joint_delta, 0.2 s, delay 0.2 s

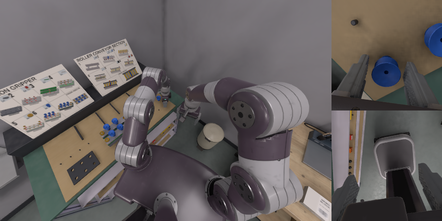R joints -38 15 17 105 0 43 38, 348 36 1062, 0 0 -100, 0 -100 0, 94. L joints 7 49 25 68 0 38 -74, 532 251 890, -1 0 -100, 92 40 -1, 54. Torso joints 769. Base. Camera 8 28 1632, 51 21 -83, 38 -92 0

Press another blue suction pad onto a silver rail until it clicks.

L500497502503499495501471 B500500500
